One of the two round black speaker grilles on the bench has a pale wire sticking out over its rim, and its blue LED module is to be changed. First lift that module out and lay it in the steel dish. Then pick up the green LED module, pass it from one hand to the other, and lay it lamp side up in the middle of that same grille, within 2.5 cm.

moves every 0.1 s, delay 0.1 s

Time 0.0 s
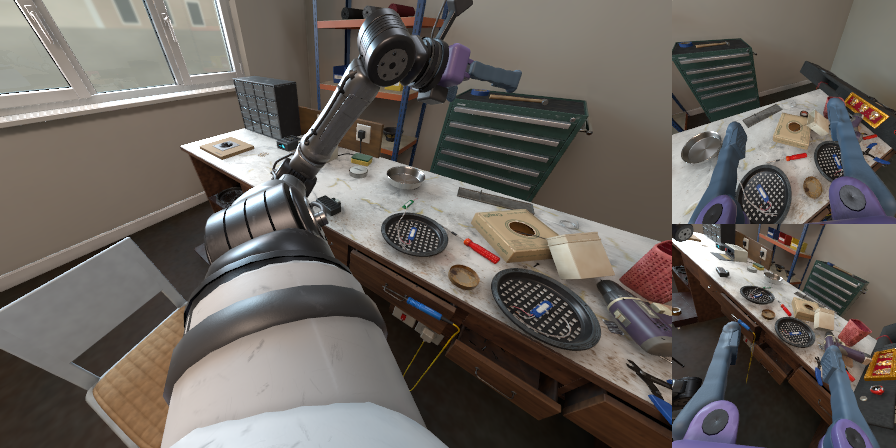C540 R591565238505525597600494496100e556615149 L569519366590527533541472413100e475569367

hold
L500504501500499501500
L499511502500498502491
L499522504499496503500
L499535508499493505492
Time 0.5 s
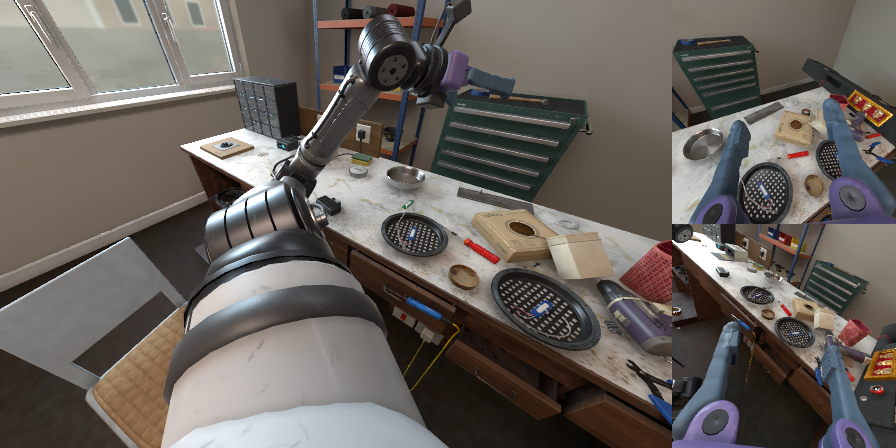C540 R591565238505525597600494496100e556615149 L569523366589529535543472414091e475570366

L499545511499491507500
L500550514499490508492
L500552514499490509500
L500553513499490509491e492517489
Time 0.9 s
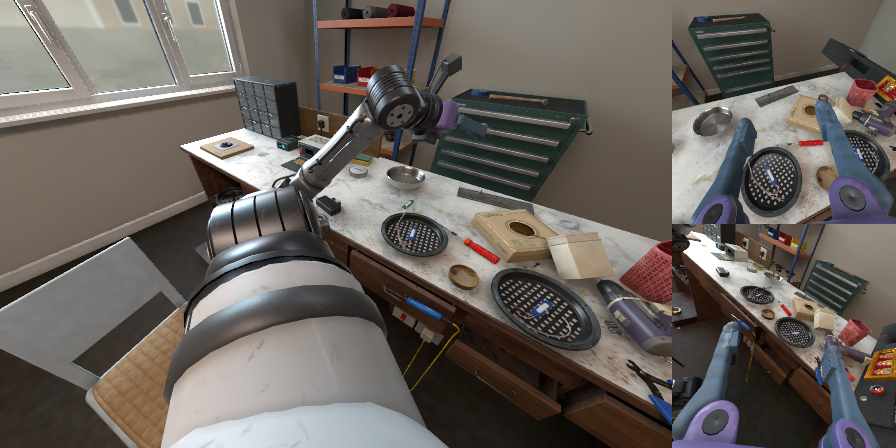C540 R591565238505525597600494496100e556615149 L569543371580539546557476421075e472579362

L498553511499489509500e493516489
L496553508498489509492e492513490
L493553504498490509500e491512489
L490553500499490509493e491512489
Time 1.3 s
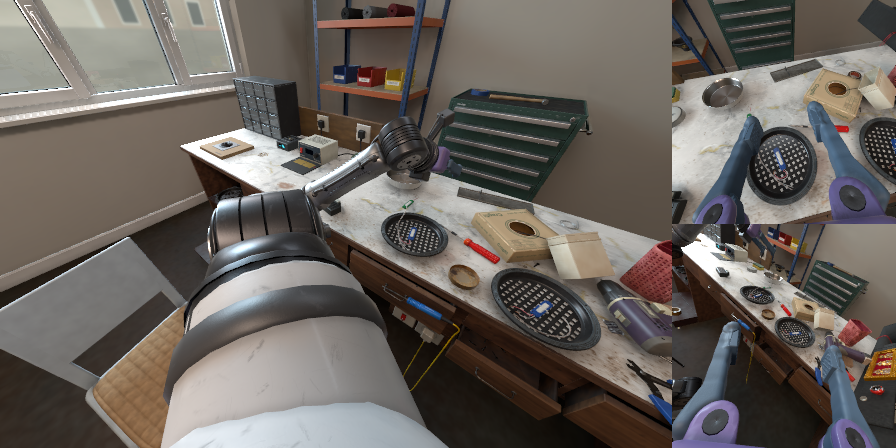C540 R591565238505525597600494496100e556615149 L567567376565550557572484432058e468586357

L488553498499489509500e491512489
L488552498499490508492e492512488
L490550500499491508500e495511489
L493547503498491508500e501510492
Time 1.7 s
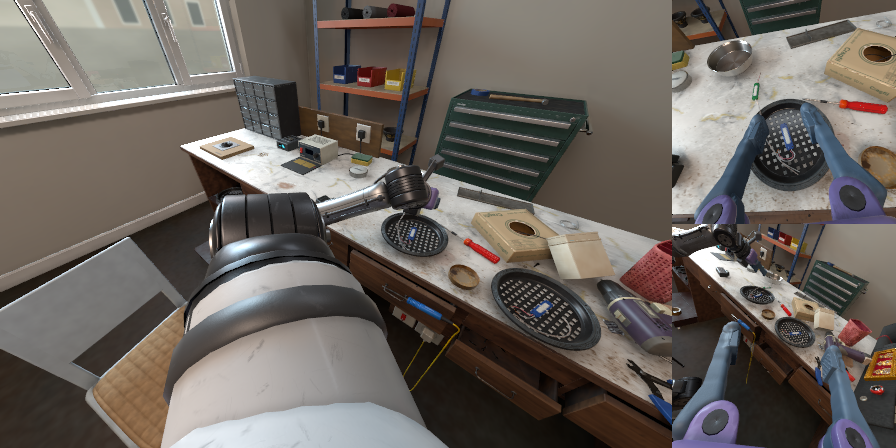C540 R591565238505525597600494496100e556615149 L562591375549558565583493444043e464592351

L497535505499492507500e505508495
L499522505499495504500
L500511503499497502500
L500505501500499501497
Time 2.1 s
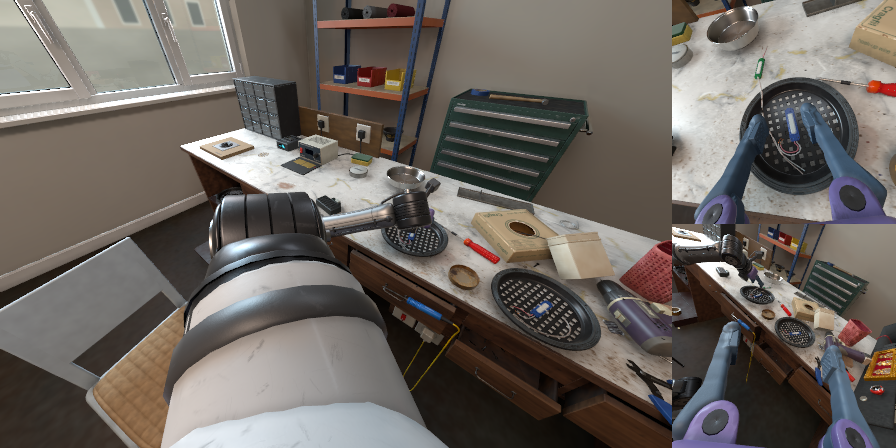C540 R591565238505525597600494496100e556615149 L561604377537563569588499453043e465596348

hold
hold
hold
L502504502
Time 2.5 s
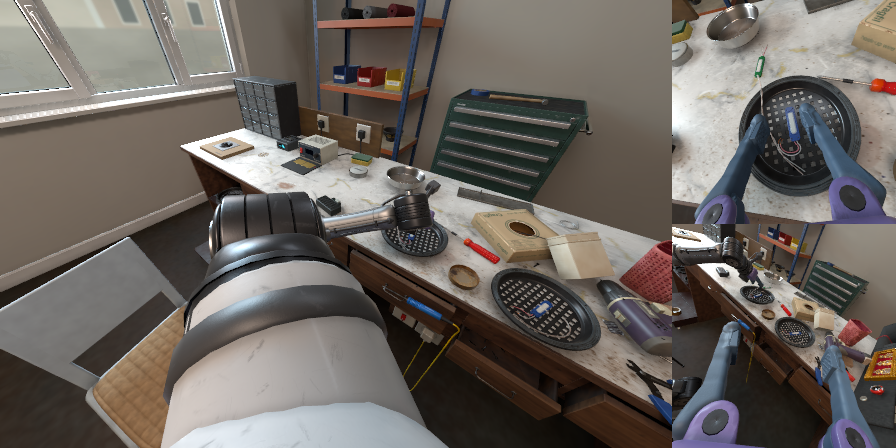C540 R591565238505525597600494496100e555615149 L561605377536563569589500454040e465596348

L503510505499500500496
L505517508
L507523510500500500497
L508524511
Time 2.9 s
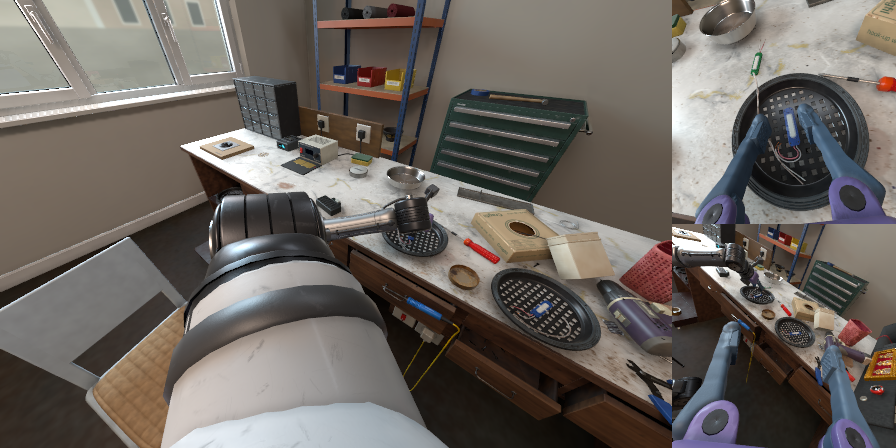C540 R591565238505525597600494496100e556615149 L563611380536563569589500454033e466596348

L506522509
L504517505500500500500
L502512503
L501508501
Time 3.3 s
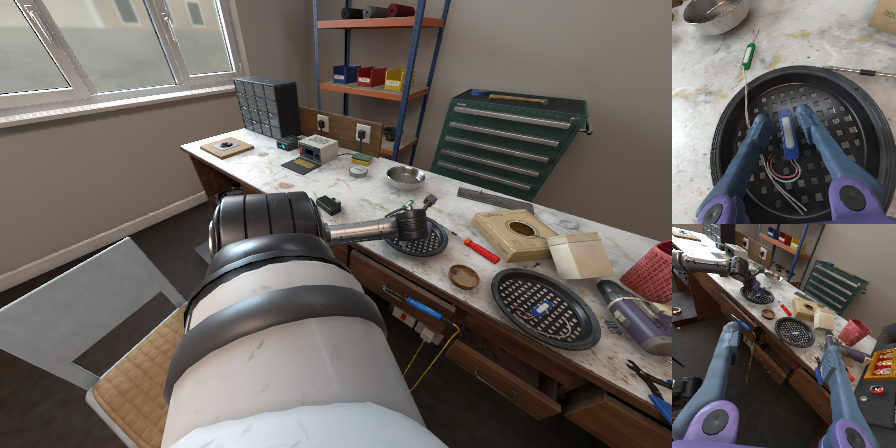C540 R591565238505525597600494496100e556615149 L565619383536563569589500454033e466598346

L500507500
hold
hold
hold
L500501500e501503498
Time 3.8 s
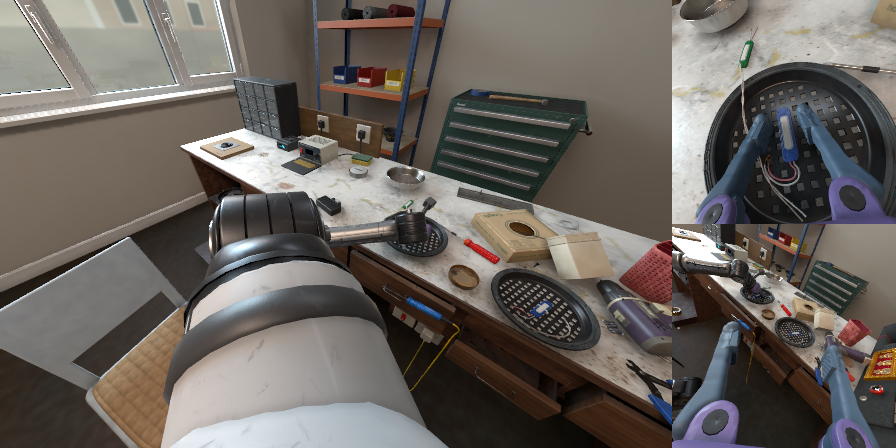C540 R591565238505525597600494496100e556615149 L565621384536563569589500454033e466599346

L500500500499500501490
L500499500499500500490
L500499500500500500490
L500499500500500500475
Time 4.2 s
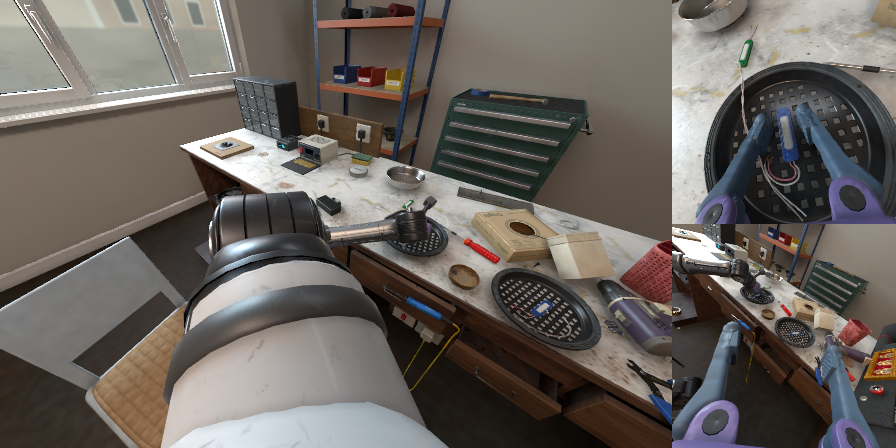C540 R591565238505525597600494496100e556615149 L565621384536563569589500454025e467599346

hold
hold
hold
hold
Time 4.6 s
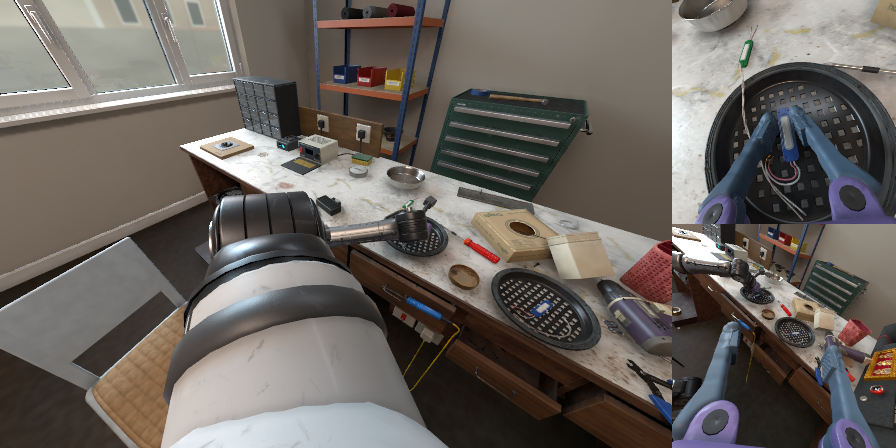C540 R591565238505525597600494496100e556615149 L565621384536563569589500454016e467599346

hold
hold
L500494501
L501487502
L502476505
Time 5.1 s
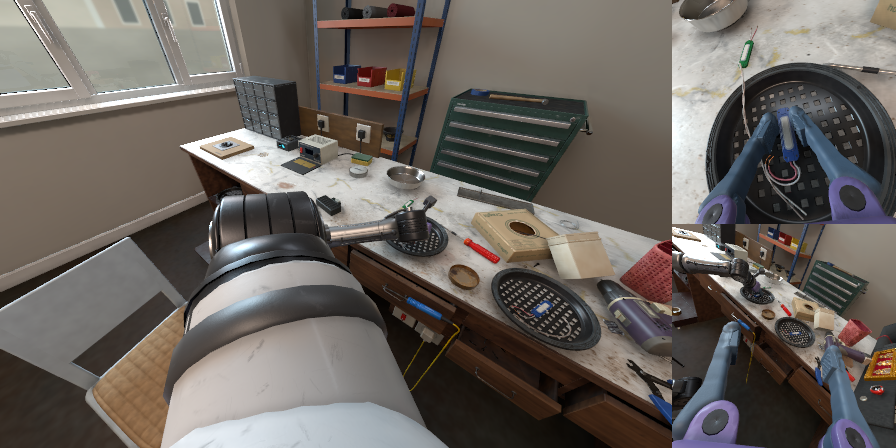C540 R591565238505525597600494496100e556615149 L565620384536563569589500454015e467599346

L502467511
L504466524e509487514
L505472536e509486513
L505483544e506486512
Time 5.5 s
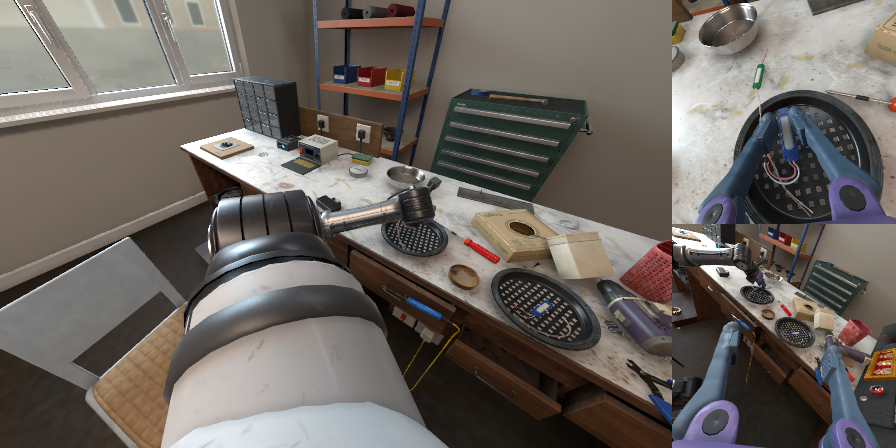C540 R591565238505525597600494496100e556615149 L567607390536564569589500454015e470594351

L504493548e505488511
L504499550501501500500e507490509
L504501551e509490508
L504501550e512490508
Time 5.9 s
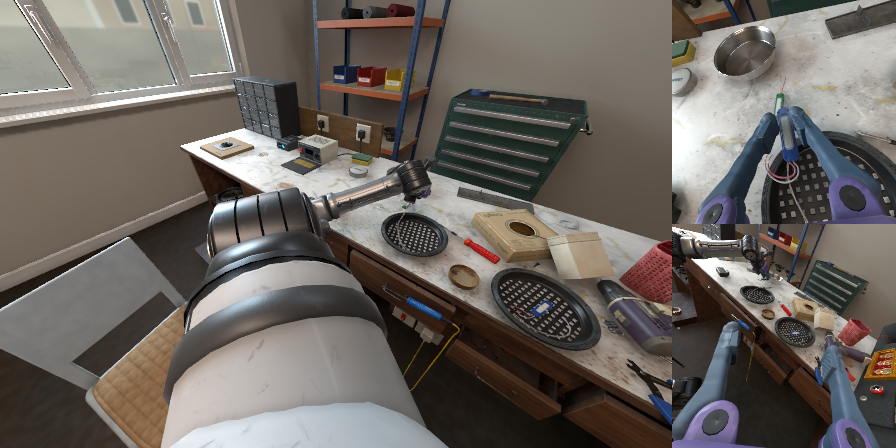C540 R591565238505525597600494496100e555615149 L569602411536564568589500454015e474588356

L504502550e516491508
L504502551e519491508
L505502550e523490507
L506503547e528490505
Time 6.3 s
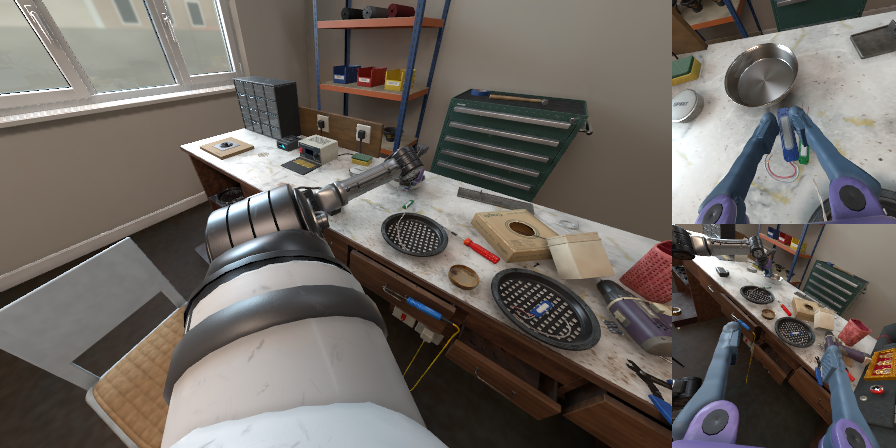C540 R591565238505525597600494496100e556615149 L571603433536564568588500453015e481584360

L507505545e532490504
L509507538e534491502
L510508531
L511509528
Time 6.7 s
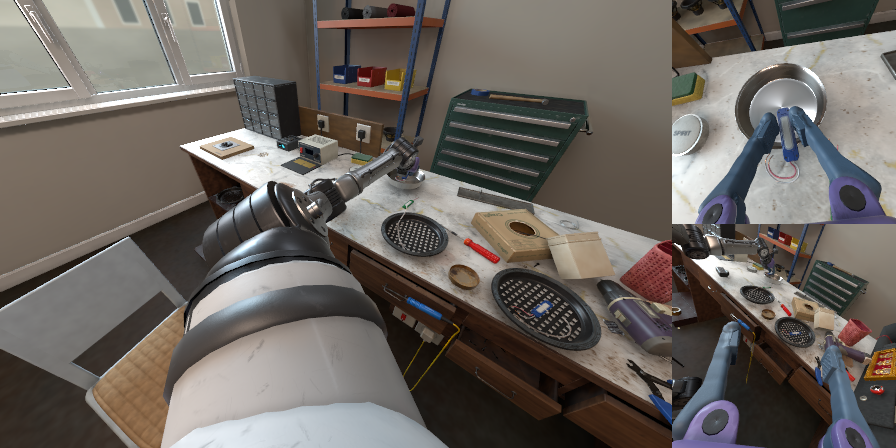C540 R591565238505525597600494496100e556615149 L574604453536564568588500453015e495579362

L512510525
L511508518
L508505511
L504503505
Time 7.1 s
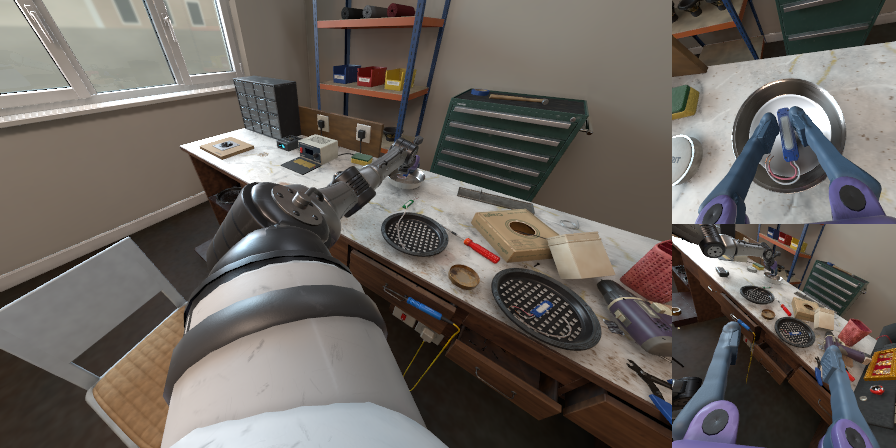C540 R591565238505525597600494496100e556615149 L579608464536564568588500453015e512571361

L502502502
hold
hold
hold
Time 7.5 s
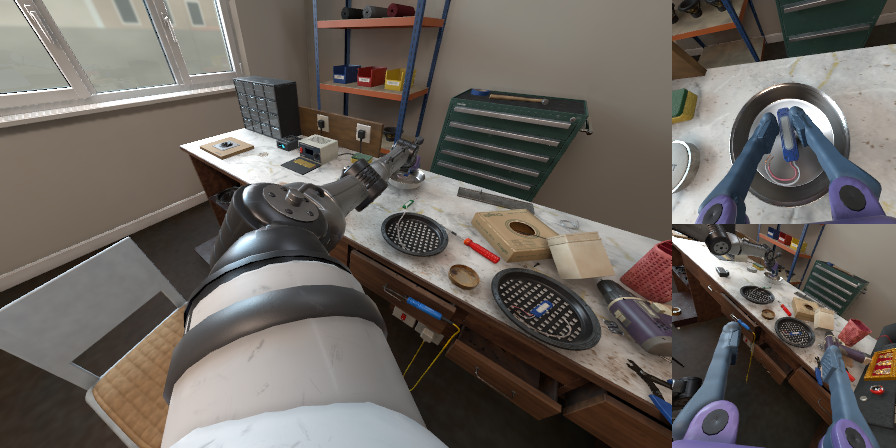C540 R591565238505525597600494496100e556615149 L580609466536563569588500453015e516567361

L499505500
L498510500
L497515500500500499500
L497517500
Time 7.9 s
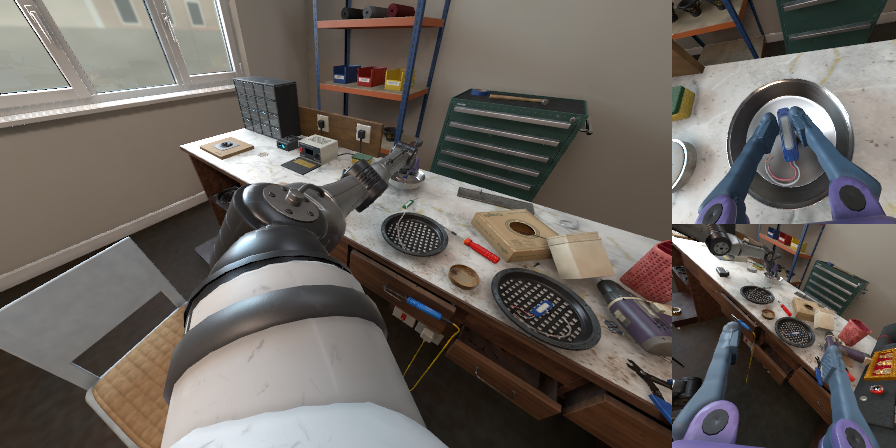C540 R591565238505525597600494496100e556615149 L579611466536563569588500453015e516567361

L497515500
L499510499
L501508498
L500507500e508489500
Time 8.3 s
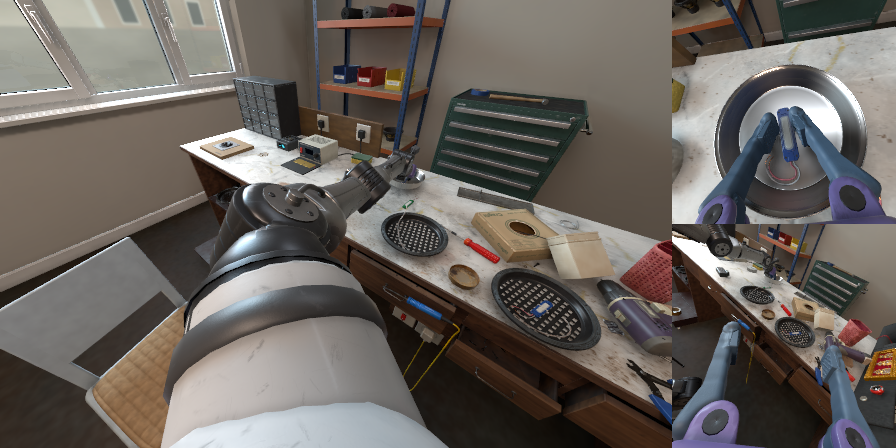C540 R591565238505525597600494496100e556615149 L578617465537563569588500453015e518568360

L498503501e506490502
Le502497501
hold
hold
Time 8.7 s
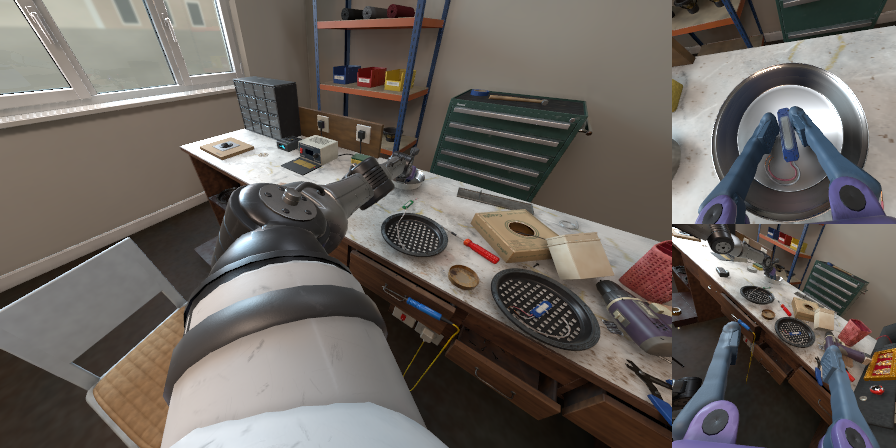C540 R591565238505525597600494496100e555615149 L579618466537563569588499453015e520565360

L499501501
L499500500500500501519e495504503
L499499500
hold
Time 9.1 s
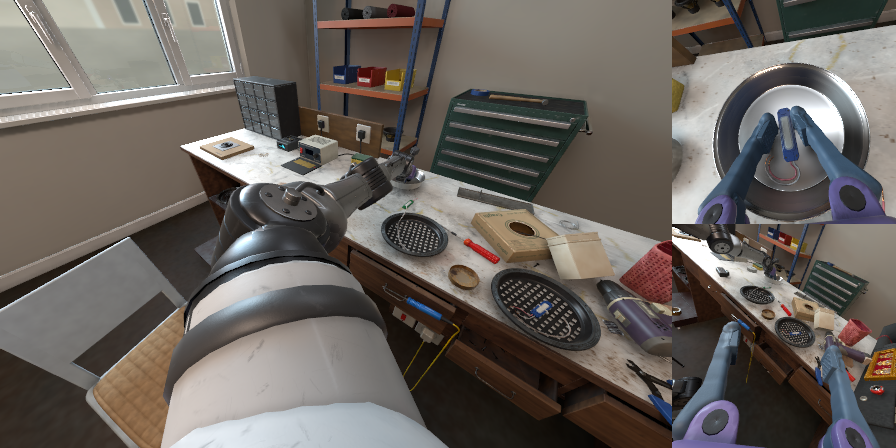C540 R591565238505525597600494496100e555615149 L578618466536563569588501453027e519565360

hold
hold
hold
L500494500
L500487498
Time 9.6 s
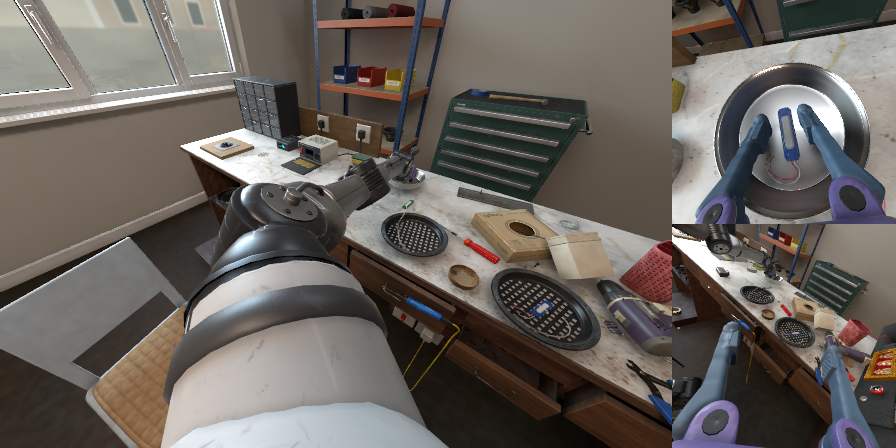C540 R591565238505525597600494496100e556615149 L578618466536563569588500453034e518566360

L497476494
L495469489499501500500
L493474477498503500500e452502511
L492484465498506501503
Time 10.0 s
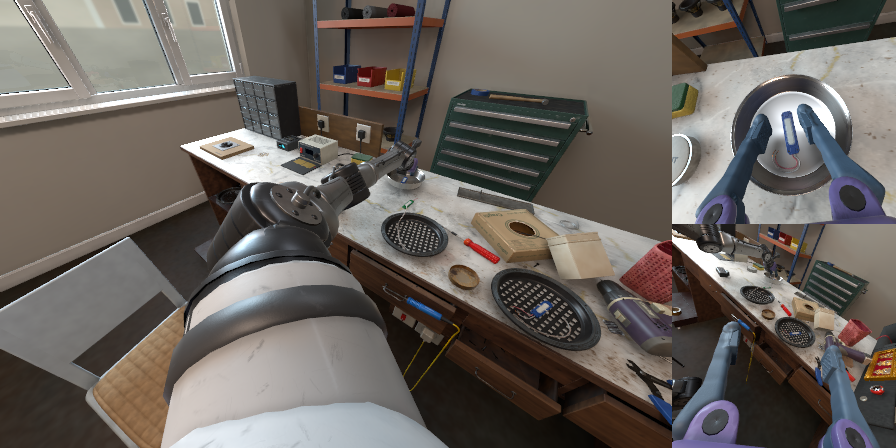C540 R591565238505525597600494496100e556615149 L577608463536563568588500453034e505570364

L491495457498508501500
L491502453497508501500
L491505450496509502500
L490506450496509502500
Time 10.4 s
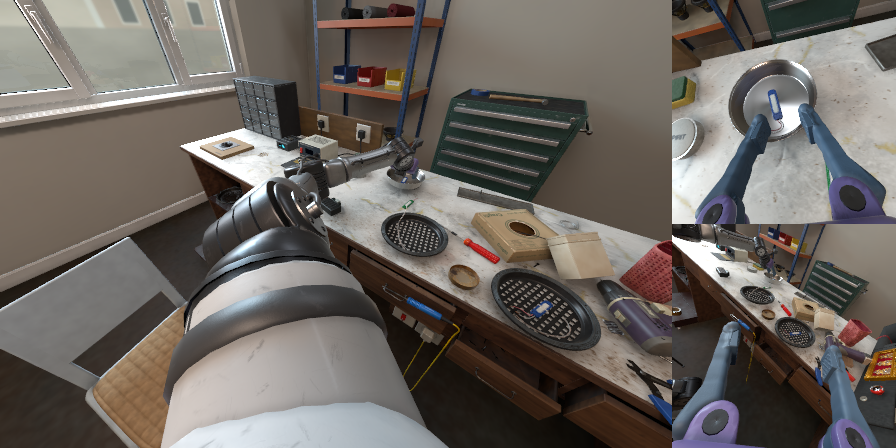C540 R591565238505525597600494497100e556615149 L573605445542566563583500444037e482567368

L490506453497508502500
L492506458497507502500
L494505469497506501503
L496503481498504500500
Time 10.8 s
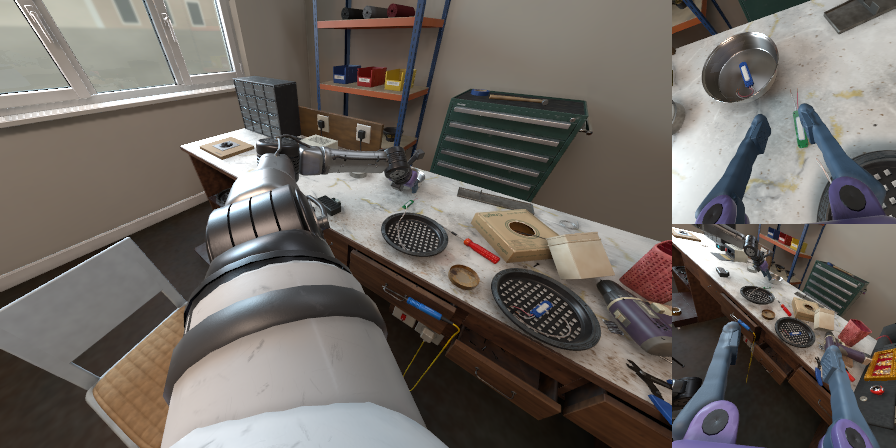C540 R591565238505525597600494496100e556615149 L568607424546569555576501435037e468554369

L498501490498502500500
hold
L500500499
hold
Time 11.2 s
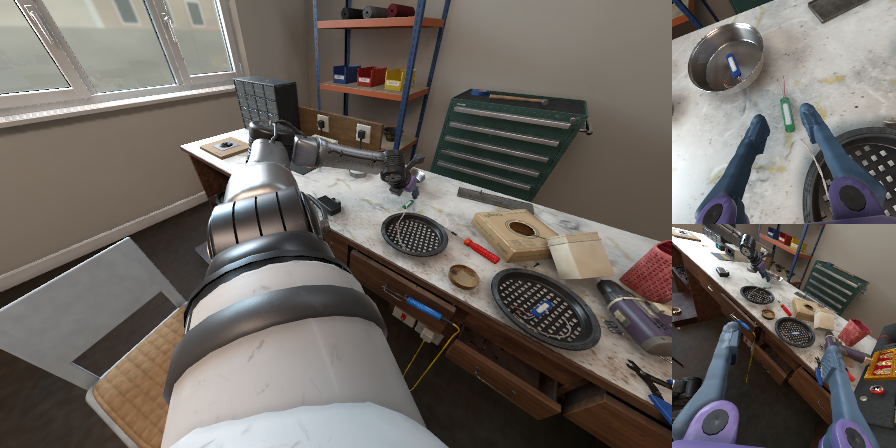C540 R591565238505525597600494496100e556615149 L567608419548571552573500432040e466547370

hold
L501506502499500502500
L502514503497500503495
L503523504495501504500
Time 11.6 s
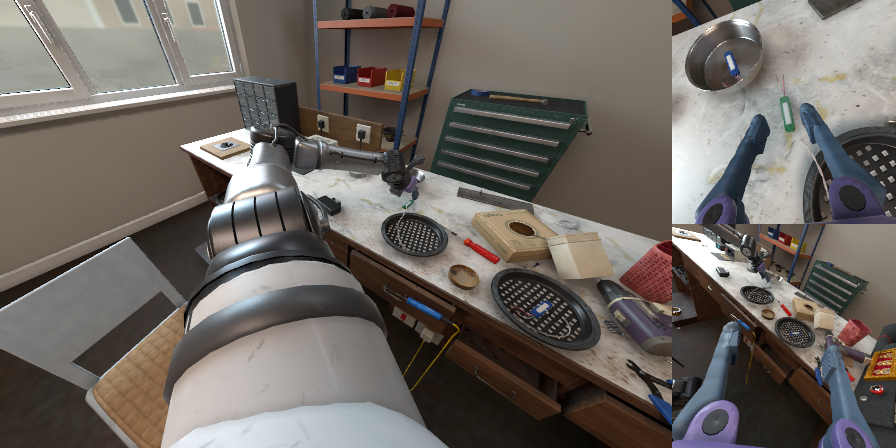C540 R591565238505525597600494496100e556615149 L567610419547572551573500432040e467549370

L503527505495501505494
L503522503496500504500
L502515502498500503500
L501510501
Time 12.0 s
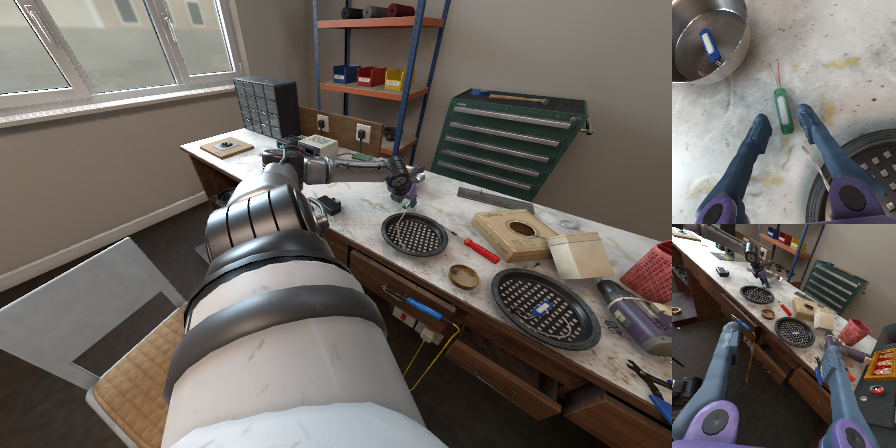C540 R591565238505525597600494496100e555615149 L569620421543579545573500431034e471561368

L500508500
L500505500
hold
hold
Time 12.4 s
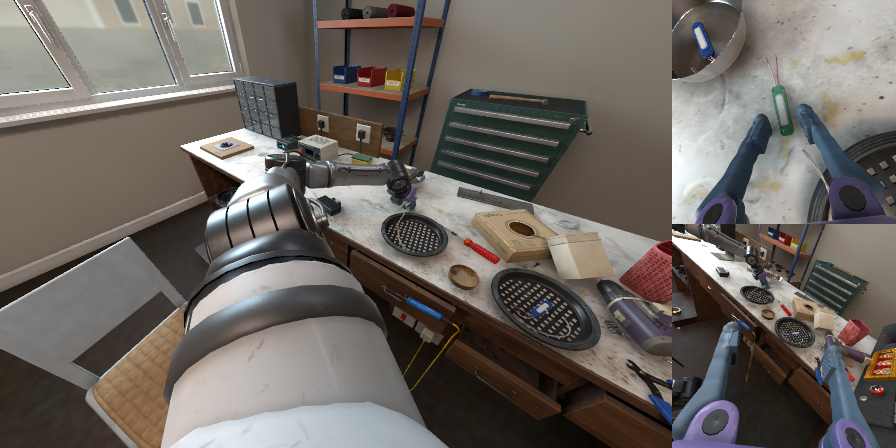C540 R591565238505525597600494496100e556615149 L569622421542579545573500431034e472564368

L500502500500500500490
L500502500500500500490
L500502500500500500490
L500502500500500500476
hold
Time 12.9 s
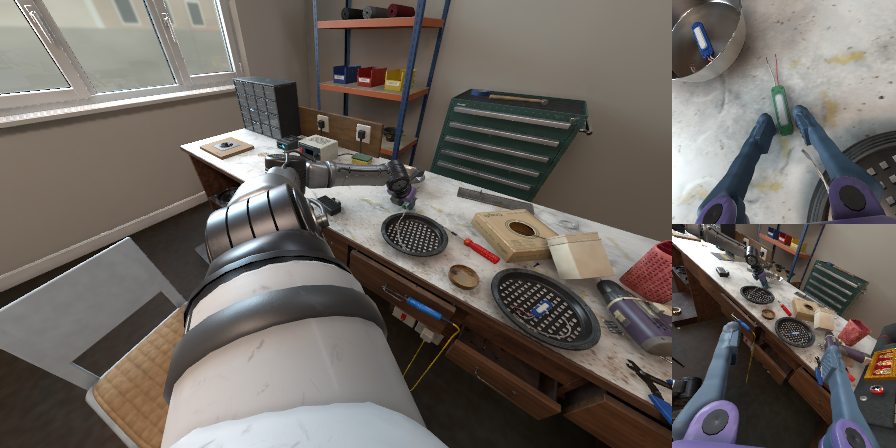C540 R591565238505525597600494496100e556615149 L569623421542579545573500431024e472564368

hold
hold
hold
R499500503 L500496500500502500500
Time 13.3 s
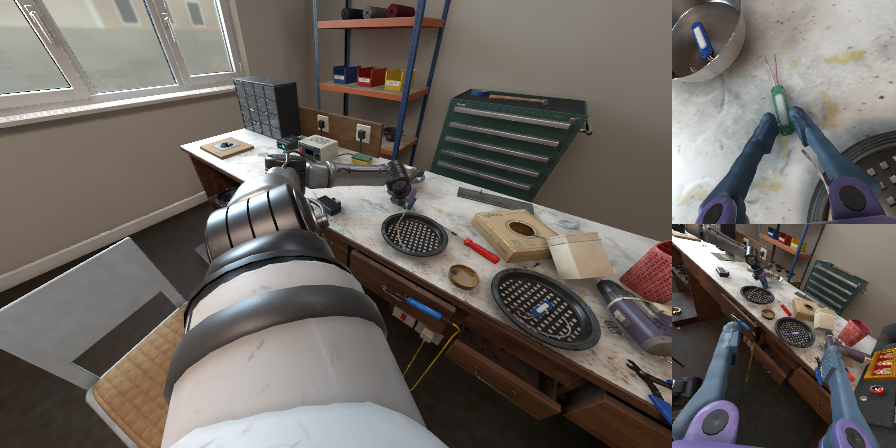C540 R591565238505525597600494496100e556615149 L569623421542578545573500431016e472564368

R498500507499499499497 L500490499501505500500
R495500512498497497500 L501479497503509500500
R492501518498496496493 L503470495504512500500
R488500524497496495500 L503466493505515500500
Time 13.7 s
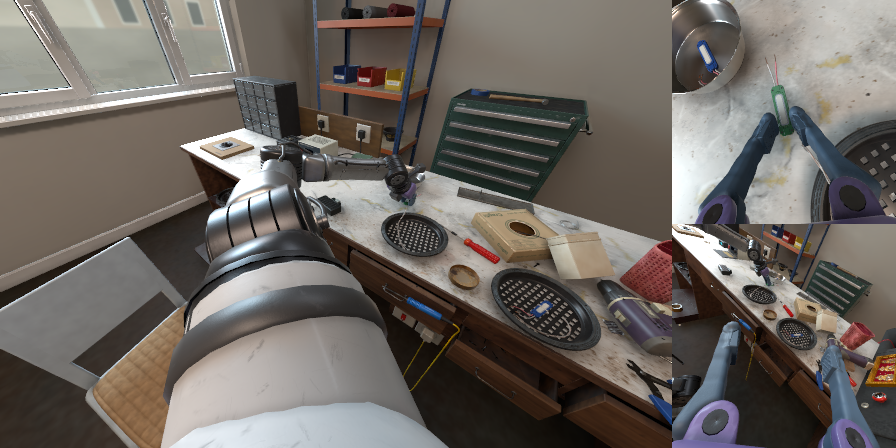C540 R590565242503527596600491499100e557614151 L569616420547577543565503424016e470559369

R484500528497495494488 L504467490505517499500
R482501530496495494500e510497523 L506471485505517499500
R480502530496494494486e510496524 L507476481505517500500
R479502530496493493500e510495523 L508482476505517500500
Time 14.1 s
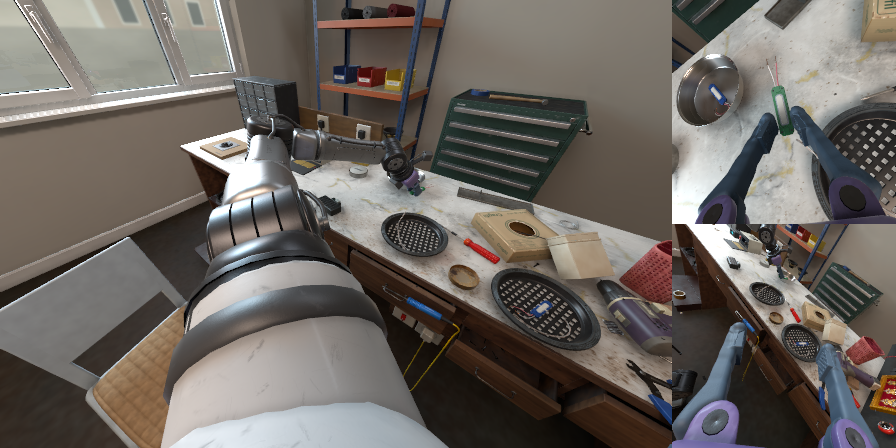C540 R582566255498532595598483508084e562613159 L571603414557574536544509411018e466545370

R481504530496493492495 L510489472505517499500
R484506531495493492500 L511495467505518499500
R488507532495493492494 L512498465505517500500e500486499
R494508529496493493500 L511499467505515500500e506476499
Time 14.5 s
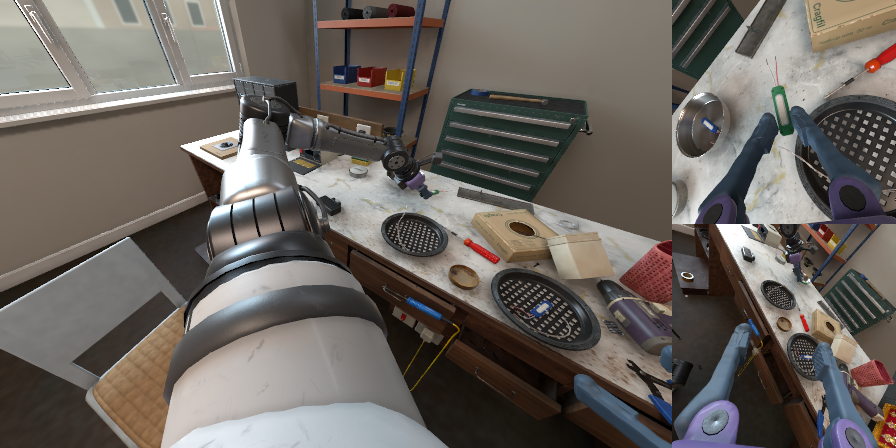C540 R575568269492540591594472520074e567610169 L576598401566571525519517403017e465536369

R498508526496494494500 L510501469504514500500e513470499
R501509525496495494494 L511501468504514499500e517468498
R504512528497495494500 L511501465504515499500e520470497
R509515530498496495495 L512501462505517500500e520475497
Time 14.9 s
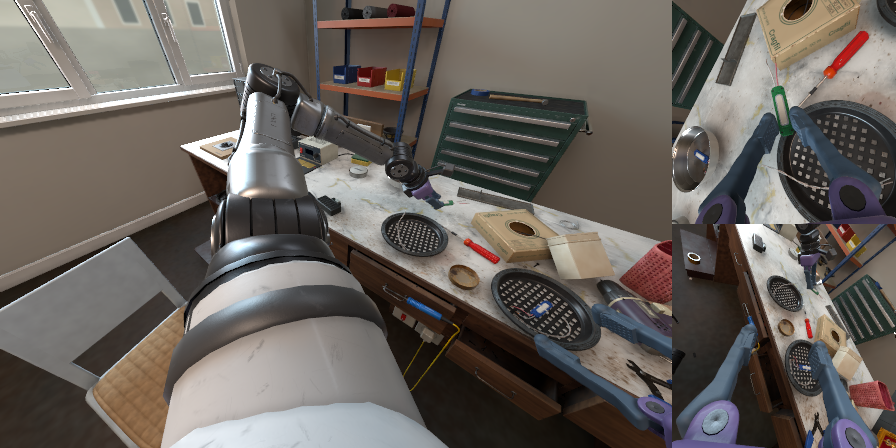C540 R574572281488546588588464530066e572605178 L580598386571569515498524403016e470524369

R513516529498496496500 L512501460505517500500e522477496
R516517527497496496495 L512502460505517499500e523480496
R519517525497497496500 L512501460505518499500
R522518523498497496496 L512501460505518500500
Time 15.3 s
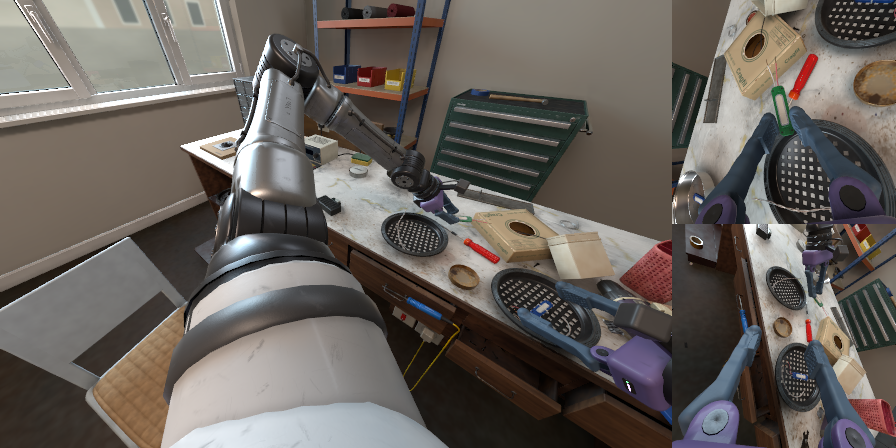C540 R580579294486551585584460538056e574602185 L586599369574567502473532409016e479515367

R524519521498497496500 L511502460505517500500
R525518520498497496495 L511502461505517500500
R525518520498497496500e504489515 L511501461505517499500
R525518519498497496496e502489516 L512501461505517499500
